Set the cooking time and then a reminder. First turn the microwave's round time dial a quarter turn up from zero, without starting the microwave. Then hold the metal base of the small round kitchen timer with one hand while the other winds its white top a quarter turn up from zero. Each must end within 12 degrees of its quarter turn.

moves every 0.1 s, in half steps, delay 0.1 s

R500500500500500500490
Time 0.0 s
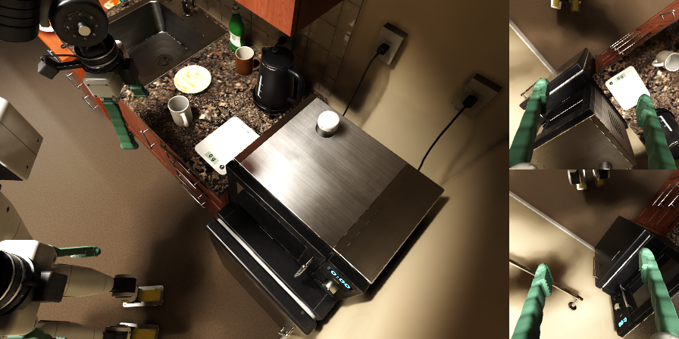C563 R431630260500600500501500600124e407551189 L437634350500600500501500600124e371553388

R511512500e500500500
R528528503501502499480e504502499
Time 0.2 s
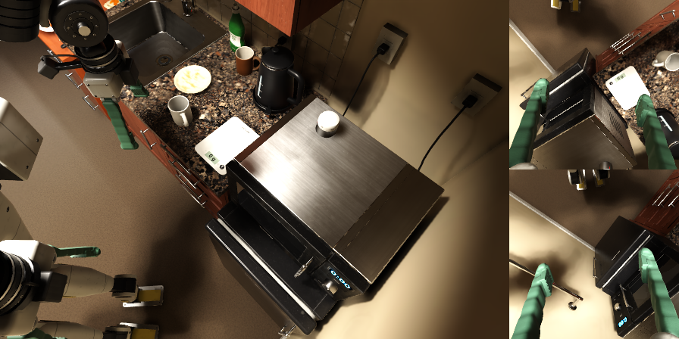C563 R431630260500600500501500600120e407551189 L437634350500600500501500600124e371553388

R548550506506508494500e527518493
R564568510510514490490
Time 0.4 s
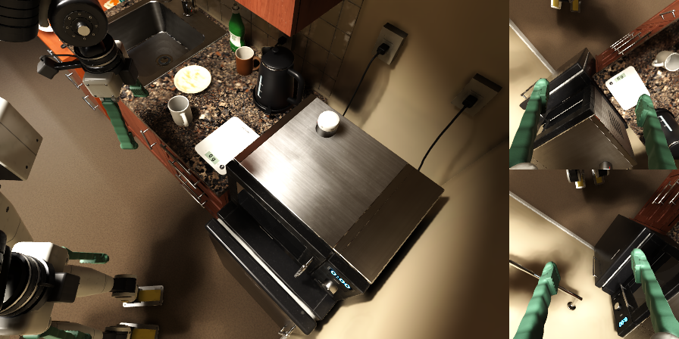C563 R435634261501600501502499600103e407551189 L436634350500600500501500600124e371553388

R572576513514518489500
R575576516518522485487
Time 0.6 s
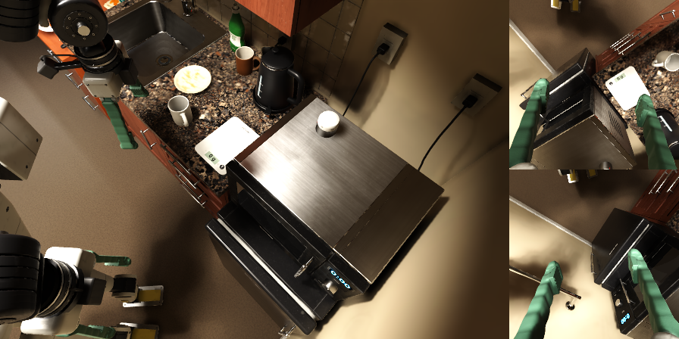C563 R442642262505600504508495600094e412555188 L436634350500600500501500600124e371553388

R572572522521524482500
R565564526523524480487
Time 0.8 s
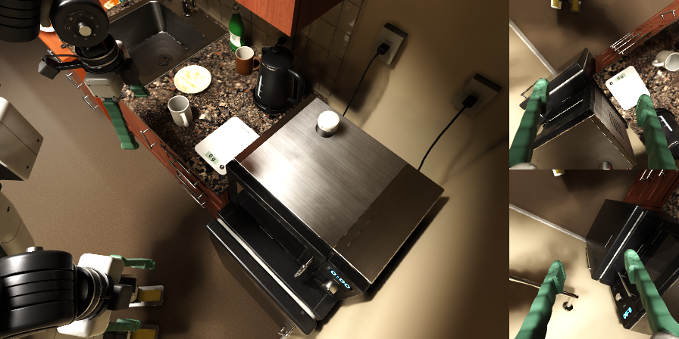C563 R450650264511599510516488598083e419560185 L437634350500600500501500600124e371553388

R562558532524524479500
R562558534524524479488
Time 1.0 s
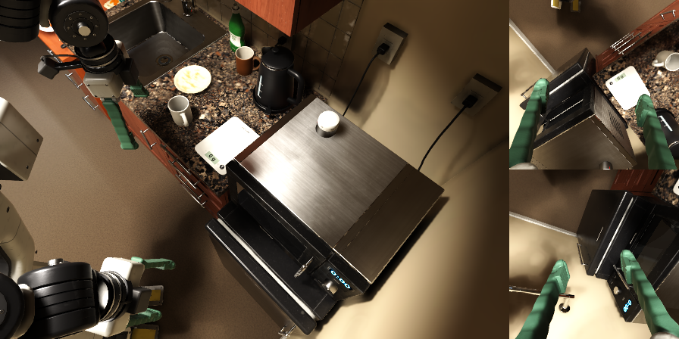C563 R457657267519597517523479595073e424566183 L436634350500600500501500600124e371553388

R565558537526522478500
R568558540527520479500
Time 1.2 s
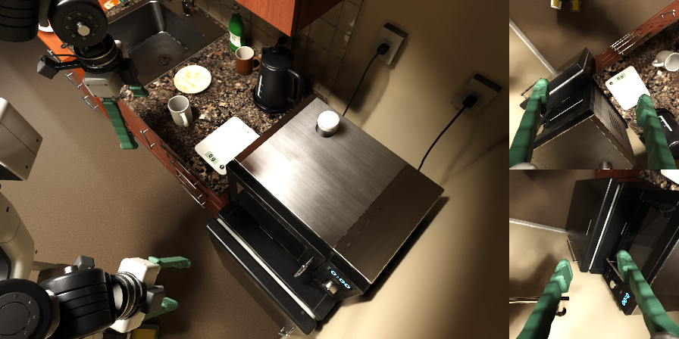C563 R463663270527593523529469590064e428571182 L436634350500600500501500600124e371553388

R570558543528518480500e540556503
R575558544530516479500e540560506
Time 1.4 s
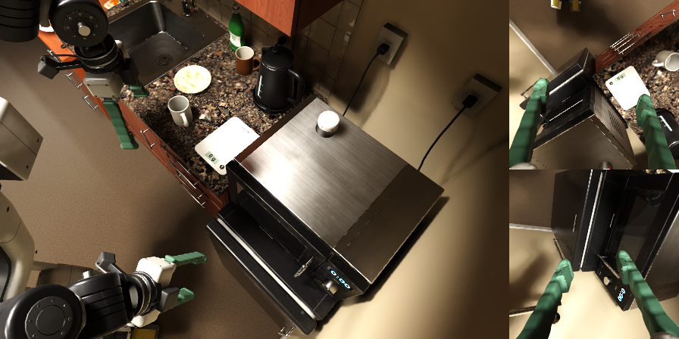C563 R471669275536589529533458585064e433576182 L437634350500600500501500600124e371553388

R577554547530516479500
R582550549531514480500
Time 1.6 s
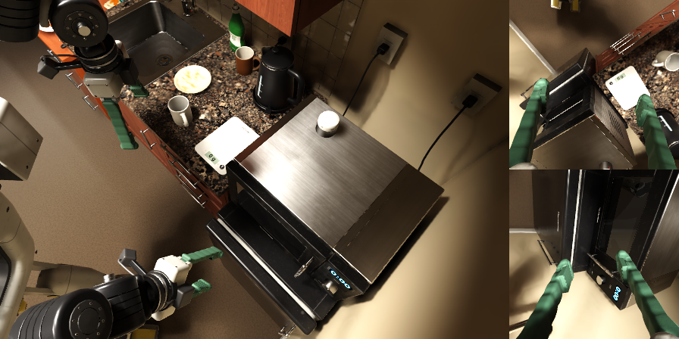C563 R479676280544582536534448578064e437582183 L436634350500600500501500600124e371553388

R587550546533514485500
R593546540533514485500
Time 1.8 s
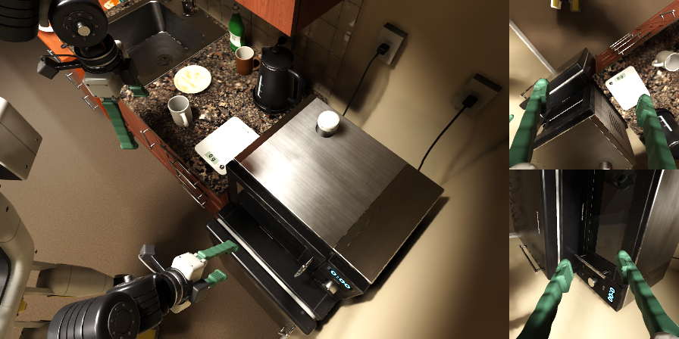C563 R487681285550575542535437570064e441590184 L436634350500600500501500600124e371553388

R595544528531518483500
R595544513528520483500
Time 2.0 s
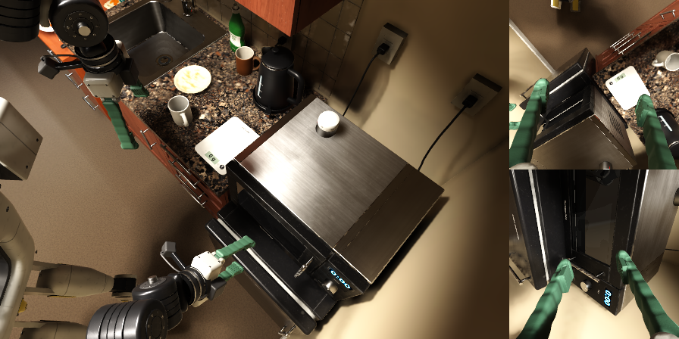C563 R497686289556568547535428560064e446600184 L437634350500600500501500600124e371553388

R588544501527522482500
R579548486523526480500e516576502
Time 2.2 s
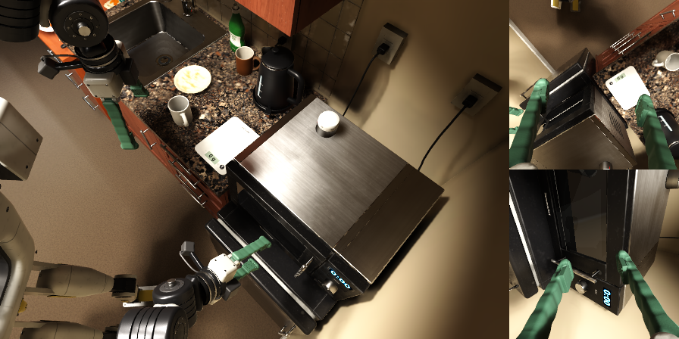C563 R507691290564560549536421550064e448609183 L437634350500600500501500600124e371553388

R567548476520526478500
R554546472519526476500
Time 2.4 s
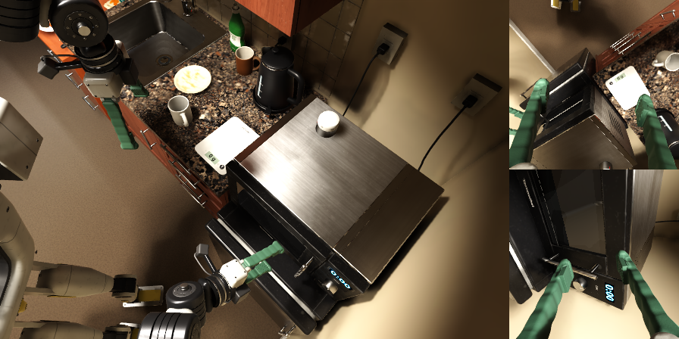C563 R515697288572551547534415540064e450618183 L437634350500600500501500600124e371553388

R544544468517526475500
R536544465514526475500
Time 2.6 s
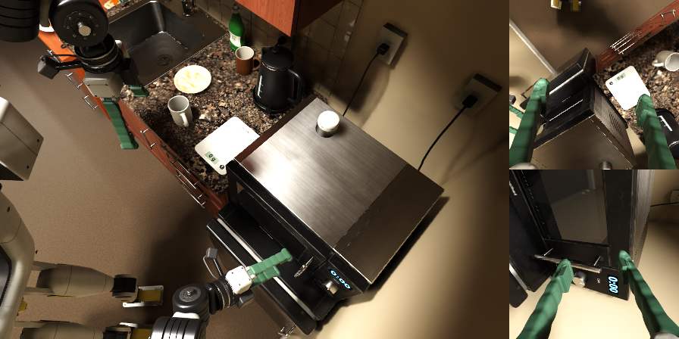C563 R520701285580542542530410531064e451625184 L437634350500600500501500600124e371553388

R529542463513526473500
R527542462513526473500
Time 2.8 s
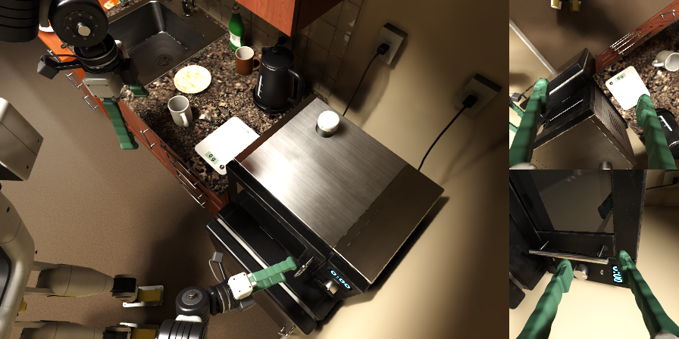C563 R524706281587532536525406524064e451631186 L436634350500600500501500600124e371553388

R527544465513524473500
R527544468514522472500
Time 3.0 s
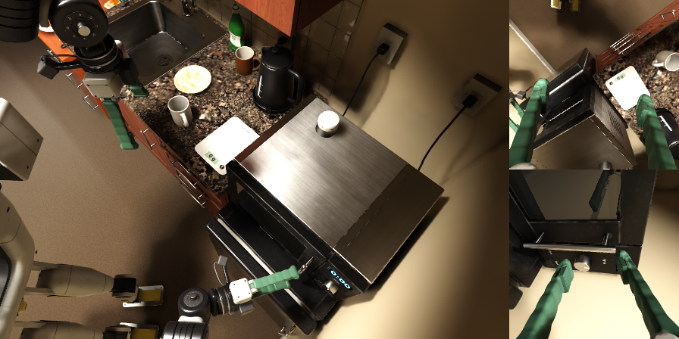C563 R527711277593522529518403518064e451636191 L436634350500600500501500600124e371553388

R530544471513520473500
R534544478510520476500e480588556
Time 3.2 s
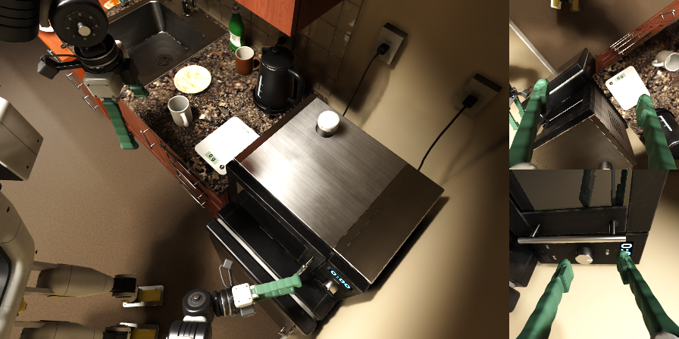C563 R530716273597511523509401512064e451642199 L437634350500600500501500600124e371553388

R538542482510518479500e470612535
R538536488507512484500e469602522
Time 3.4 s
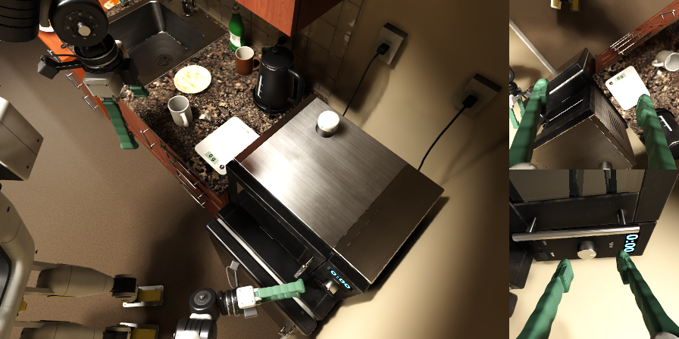C563 R534720271599502516501400508064e449650205 L436634350500600500501500600124e371553388

R537526492504506490500
R523514497
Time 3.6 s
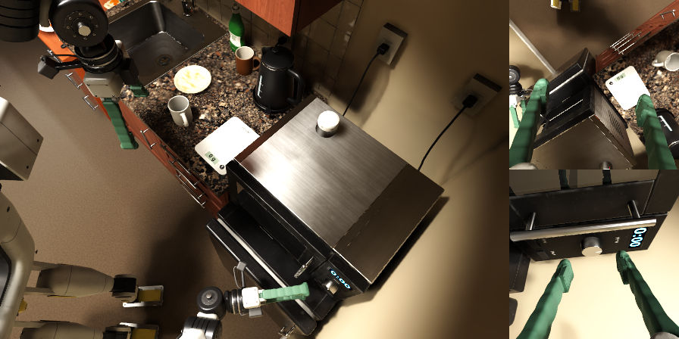C563 R538724270599497512496400505064e445662208 L437634350500600500501500600124e371553388

R508506500
R501500501
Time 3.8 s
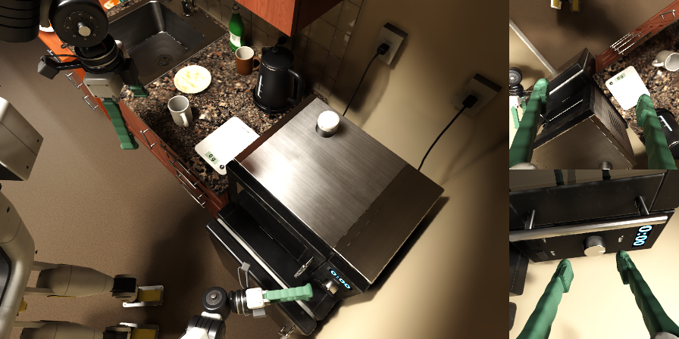C563 R540725270599495512495400505064e443666209 L437634350500600500501500600124e371553388

hold
R506500500
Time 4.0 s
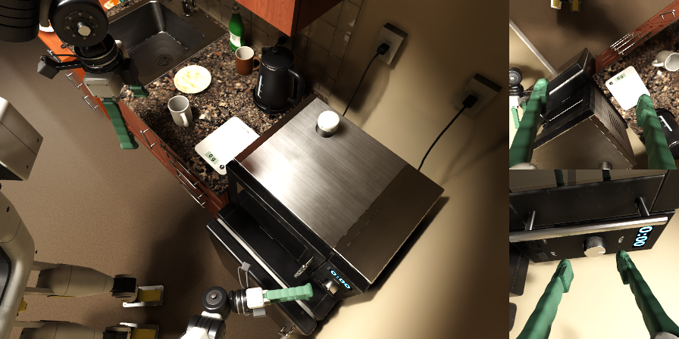C563 R540725270599496512495400505064e443666209 L436634350500600500501500600124e371553388

R528500503
R551498506499502499500
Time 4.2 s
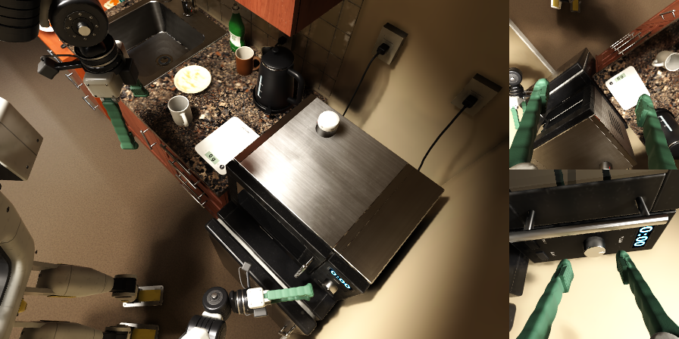C563 R541725270599496512495400505064e443666209 L436634350500600500501500600124e371553388

R559496506
R555498505
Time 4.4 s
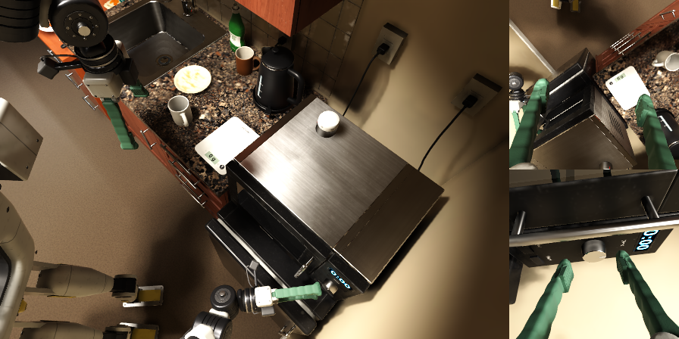C563 R547725271599495511494400505064e442669211 L436634350500600500501500600124e371553388

R541496505
R524498502
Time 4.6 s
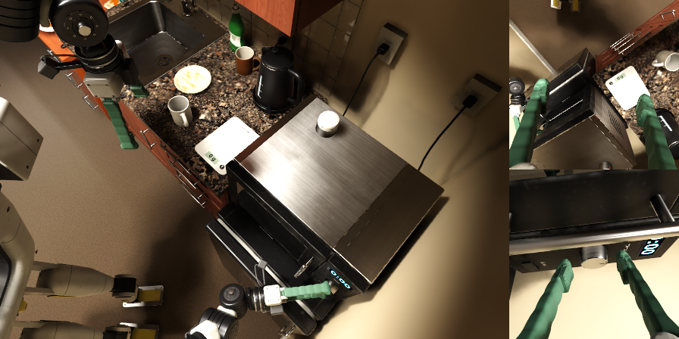C563 R553724271599495511494400506064e440672214 L437634350500600500501500600124e371553388

R511500500
hold
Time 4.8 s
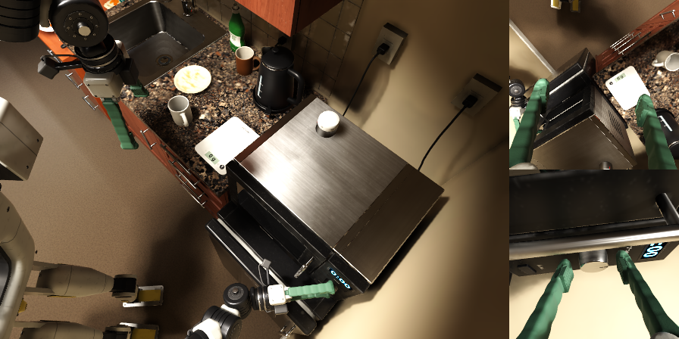C563 R555724271599495511494400506064e438674216 L436634350500600500501500600124e371553388

hold
R500500500501500501460
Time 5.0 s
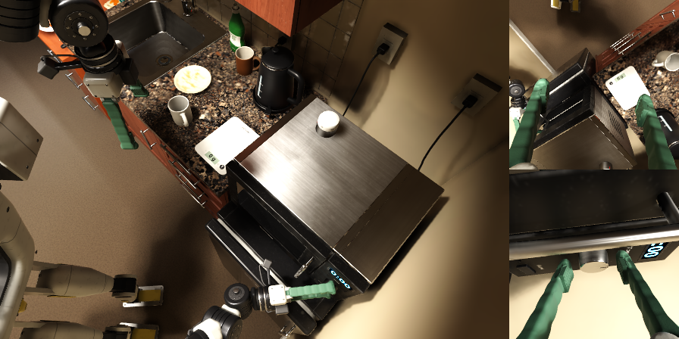C563 R555724271599495511495400506064e438674216 L436634350500600500501500600124e371553388

R500500500500500500460
R500500500500500500460
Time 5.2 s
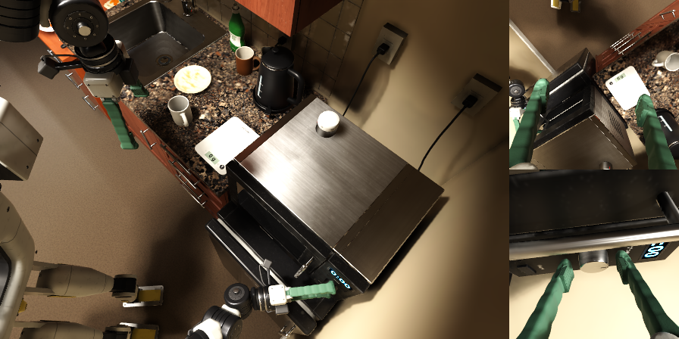C563 R555724271599496511495400505058e438674216 L437634350500600500501500600124e371553388

R499500501500500500460
R500500500500500500460
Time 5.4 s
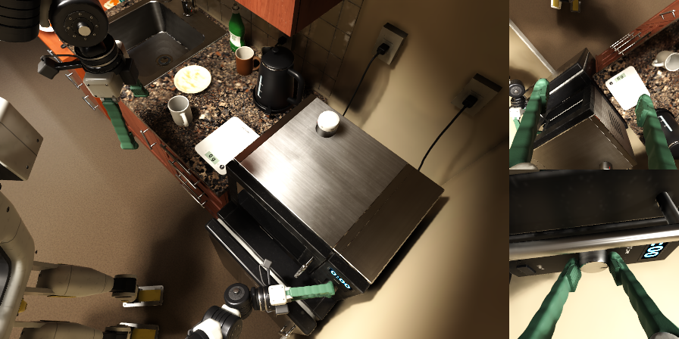C563 R555724271599495511495400505040e438674216 L436634350500600500501500600124e371553388

hold
R500502500503500503500
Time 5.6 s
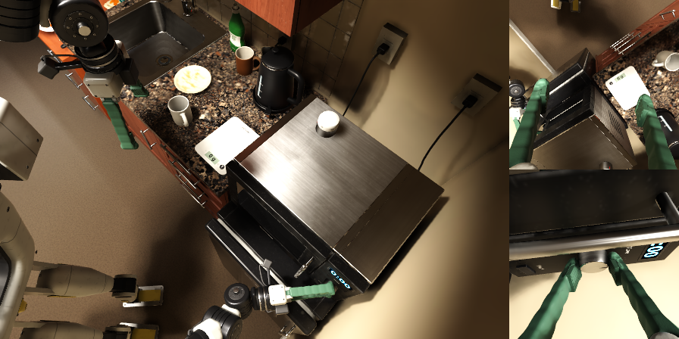C563 R555724271599495511495400505039e438674216 L436634350500600500501500600124e371553388

R500504500511500511500
R500506500521500521500
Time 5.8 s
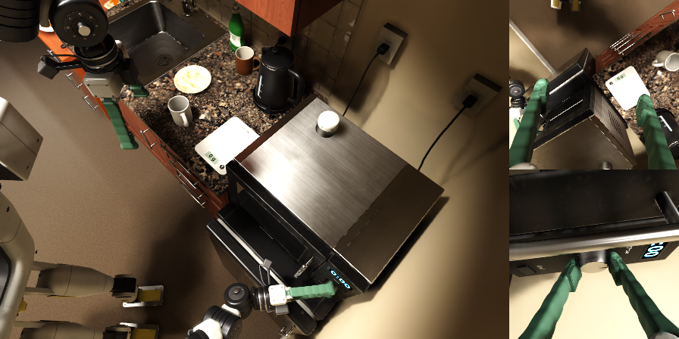C563 R555724271599498511498400502039e439672215 L436634350500600500501500600124e371553388

R500506500527500527500
R500506500527500527500
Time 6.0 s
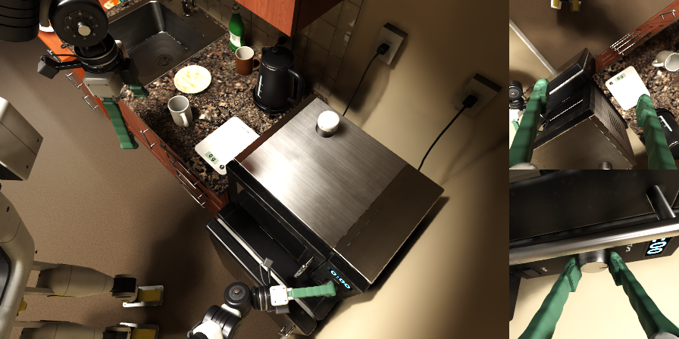C563 R555724271599505511505400495039e441671213 L436634350500600500501500600124e371553388

R500506500527498527500
R500506500527498527500
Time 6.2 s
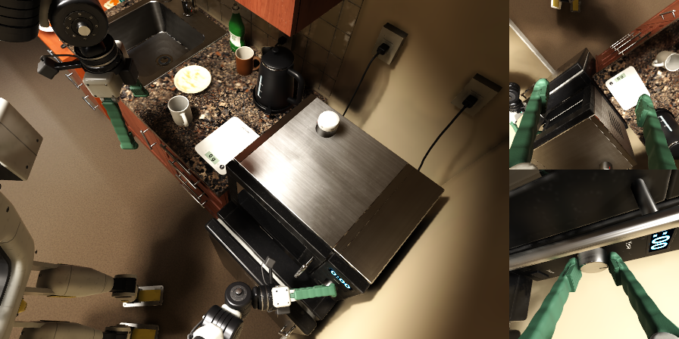C563 R555725271598514511515402484039e443668208 L436634350500600500501500600124e371553388

R500506500527500527500
R499506501527500527500
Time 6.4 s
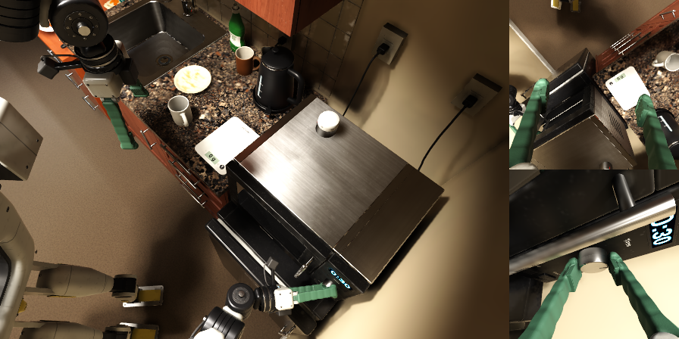C563 R555725271597522514525407474039e445666203 L436634350500600500501500600124e371553388

R499506501525500526500
R499506501525500526500
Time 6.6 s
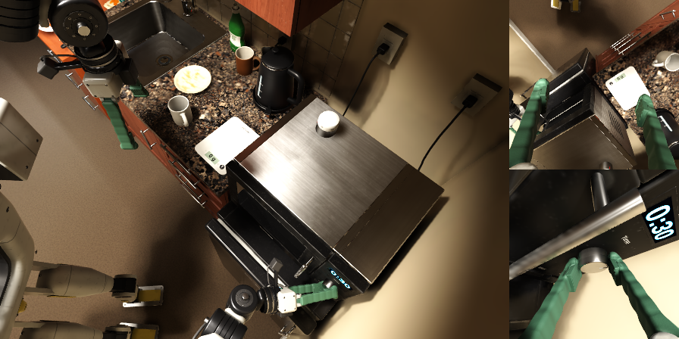C563 R555725271594530516534413465039e445665199 L436634350500600500501500600124e371553388

R499506501528500526500
R499506501528498526500
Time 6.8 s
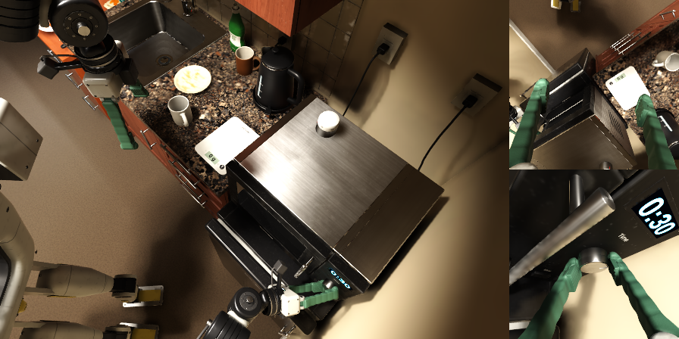C563 R555725272590539520544423455039e446665194 L436634350500600500501500600124e371553388

R499506501528500526500
R499506501527500527500
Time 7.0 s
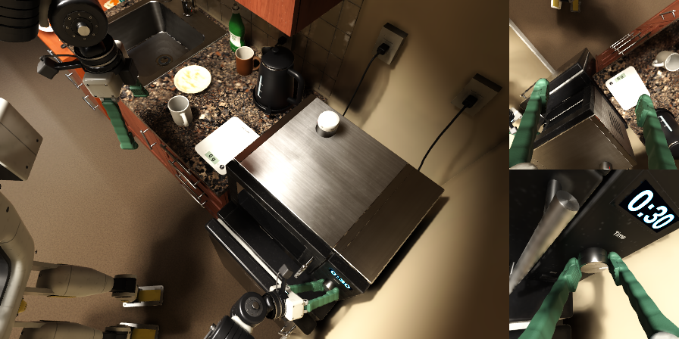C563 R554726272587544524550430449039e446665192 L436634350500600500501500600124e371553388

R497506503527500527500
R497506503525500526500
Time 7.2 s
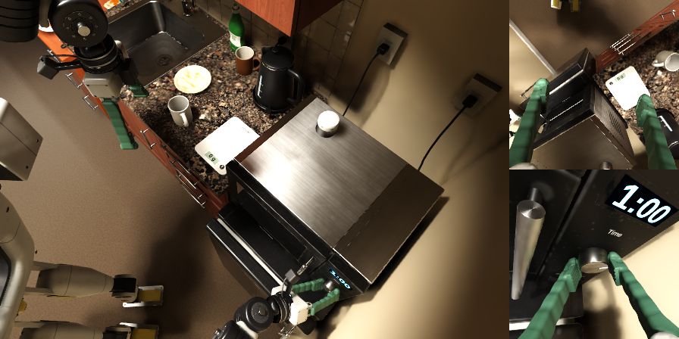C563 R554726272582550529556441442039e446665190 L436634350500600500501500600124e371553388

R497506503525500526500
R497506503527500527500
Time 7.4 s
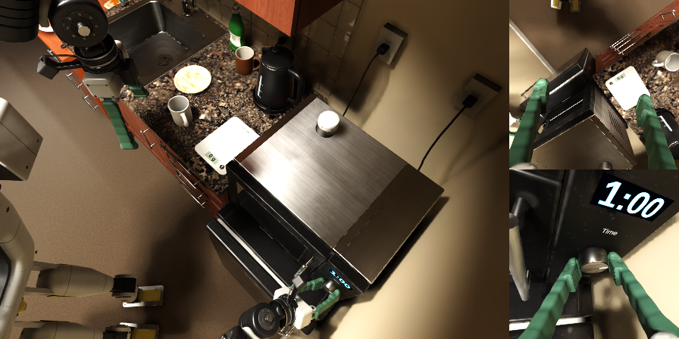C563 R554726272577554534562452437039e446665189 L436634350500600500501500600124e371553388

R497506503527500527500
R496506504527500527500
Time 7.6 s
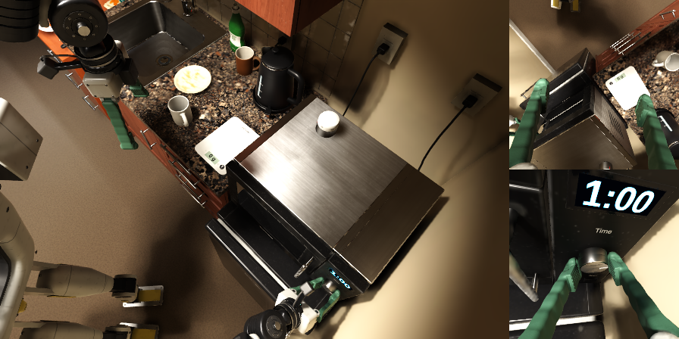C563 R554726272570559541567469432039e446665188 L436634350500600500501500600124e371553388

R496506504527500527500
R496506504524500524500
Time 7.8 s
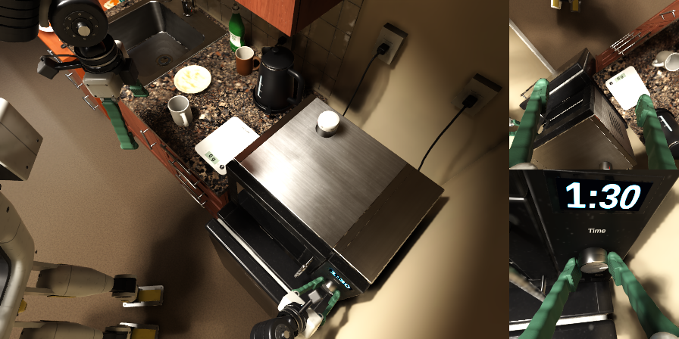C563 R554726272565560546568480430039e446665188 L436634350500600500501500600124e371553388

R497506503514500514500
R497506503
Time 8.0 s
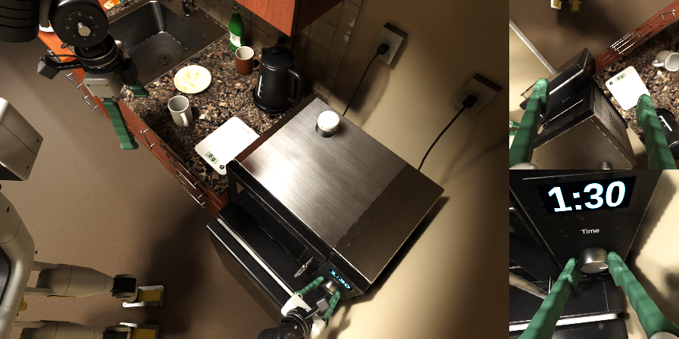C563 R554726273560561551570492429039e446664189 L437634350500600500501500600124e371553388

hold
R497506503500500500500
R497506503500500500525
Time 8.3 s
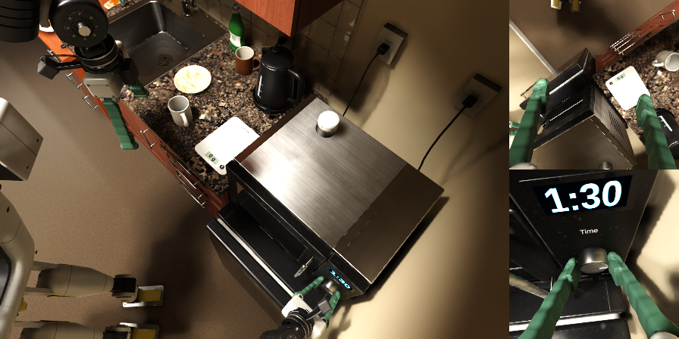C563 R554726273560561552570493429039e446664190 L436634350500600500501500600124e371553388

hold
hold
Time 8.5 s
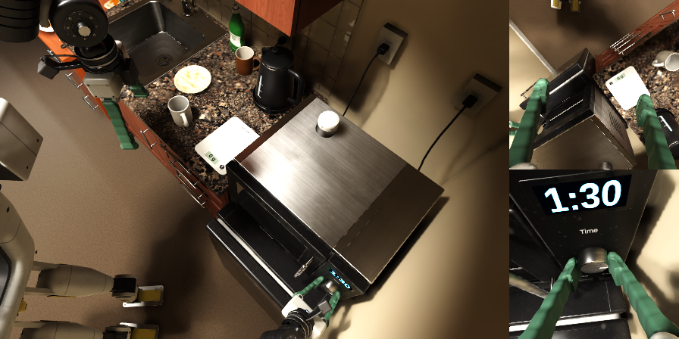C563 R553727273559561552570493429043e446664190 L437634350500600500501500600124e371553388

R503498500
hold
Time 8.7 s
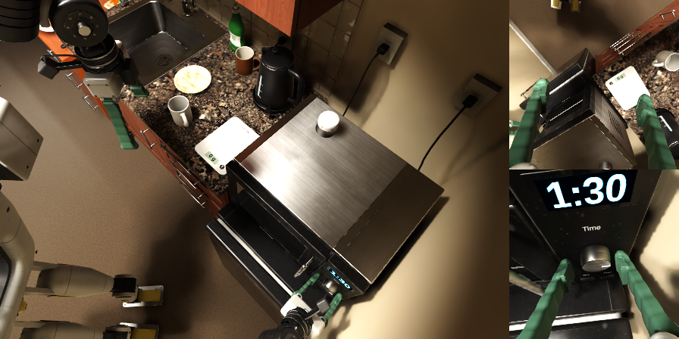C563 R553727273559561552570493429064e446665190 L436634350500600500501500600124e371553388

hold
R497500497 L503504500500500500496
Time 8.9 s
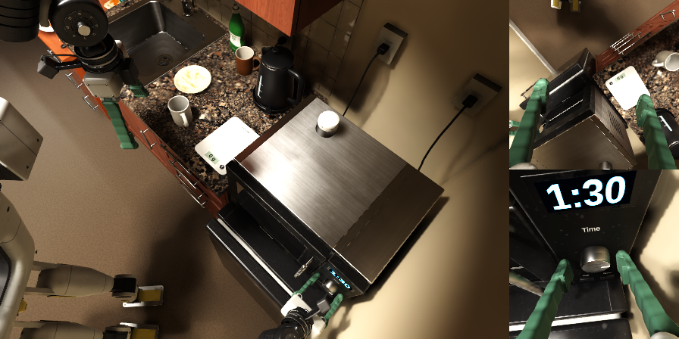C563 R553727273560561552570493429064e446664190 L436634350500600500501500600124e371553388

R485492487 L517516509501504499500
R466488477497500503500 L531532517501508496492
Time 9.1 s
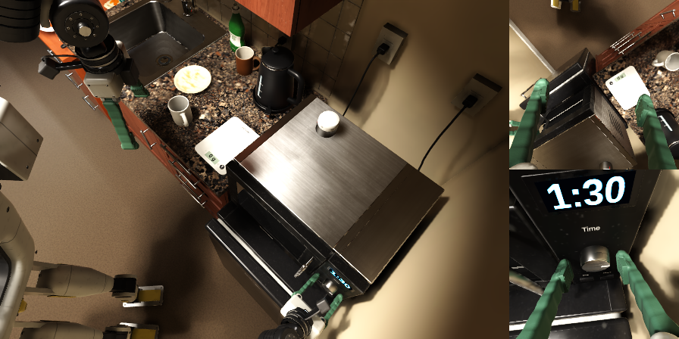C563 R552726272560561552570492429064e446665187 L438636351500600500502500600120e372553388

R454488473486500506500 L534546523504518490500
R448494476477500508500e500488469 L528556528507528484497
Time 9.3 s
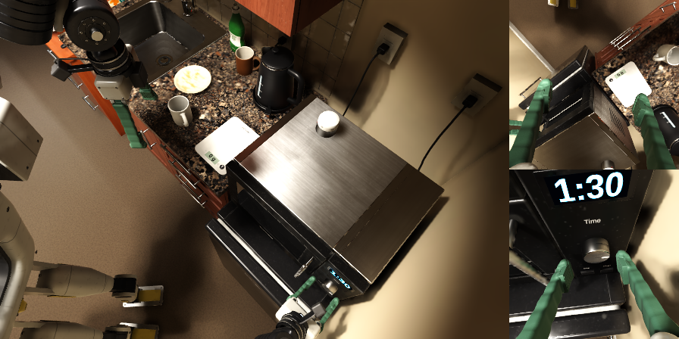C563 R548725270559563551570492429064e446665183 L441639352502600501505499600116e373554389

R449496480476500507500 L524552530510532482500
R455502486482500507500 L521544527511532483496
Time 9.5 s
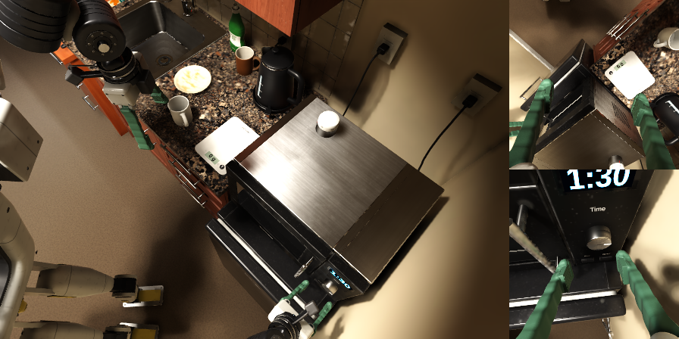C563 R543724267557569545570488429064e446664179 L444645355508600503516495599113e374557392

R475500491490500504500 L522536520513532485500
L525534517514532486496
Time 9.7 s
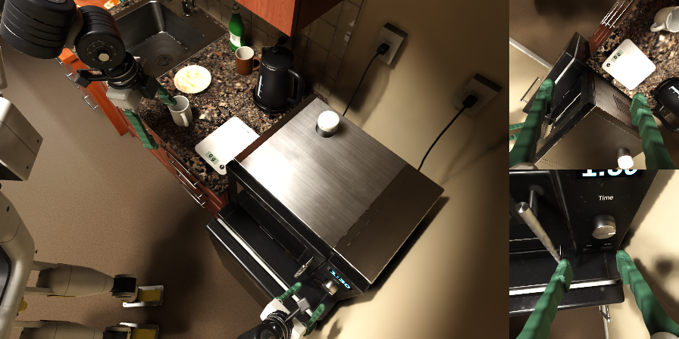C563 R538724266556572541570485430064e446663177 L446649358515599506528490595109e374558395

L528532517516532487500e515520518
L530530521517530489497e524526524
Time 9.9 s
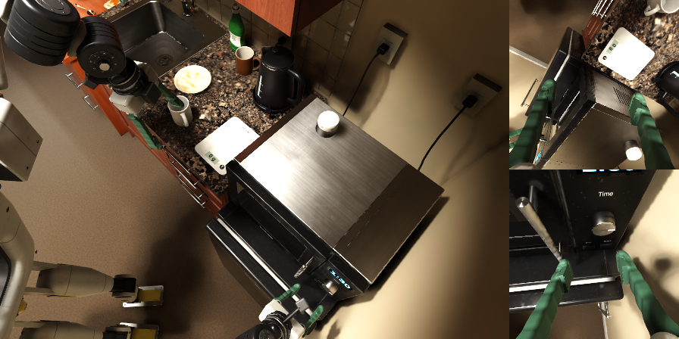C563 R538724265556572540570484430064e446663177 L449653360520597510538483591105e375560396

L531530523517530489500e524520516
R500500503 L532528521520530489496e521510504
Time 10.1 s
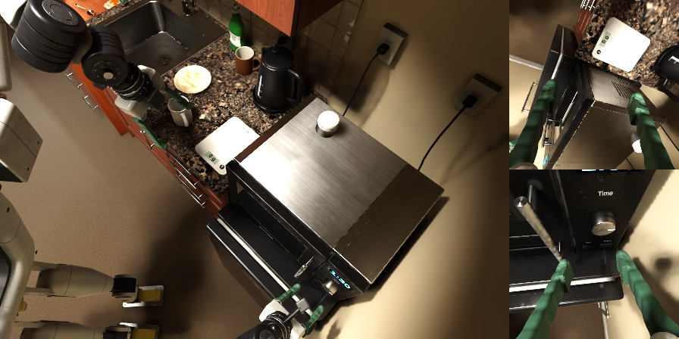C563 R538724265556573540570485430064e446663177 L452656362526596513548476585102e377562399

L534526520521530490500e523506497
L537524517520530492496e524504496
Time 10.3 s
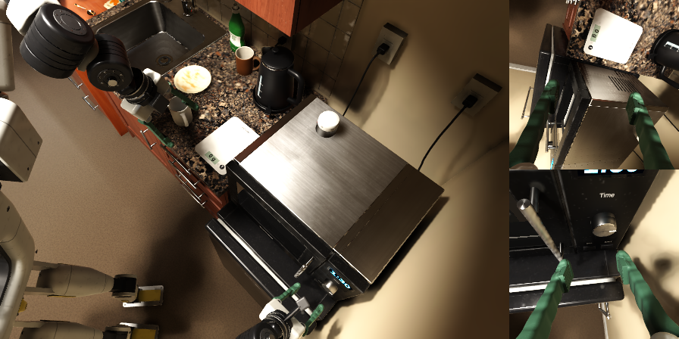C563 R538724266556573540570485430064e446662177 L456659365531594517556468577098e380564399

L541522519521530493500e525504495
L544522522521530493500e530506493
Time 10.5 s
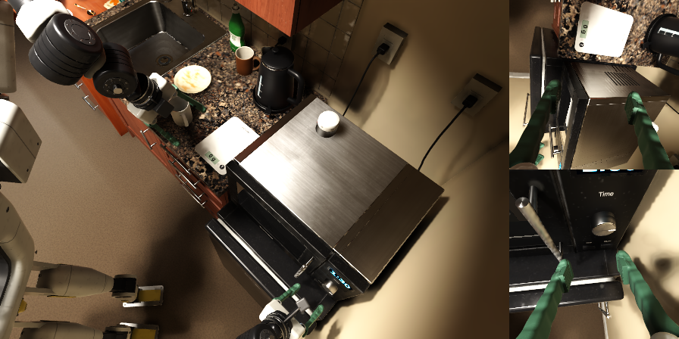C563 R538724265556573540570484430064e446662177 L460661366535591520563461567094e382564399

L545524520523530494500e537518500
L548518520523528494500e541526507
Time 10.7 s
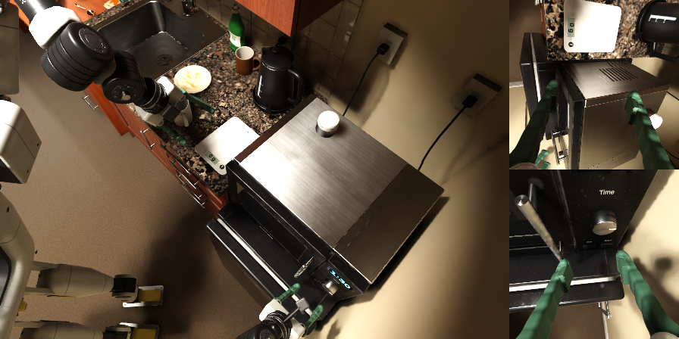C563 R538725265556573540570485430064e446663177 L464664369540589523569455556094e386565398

L549520519523528494500e541524502
L552516519524528493500e535514493
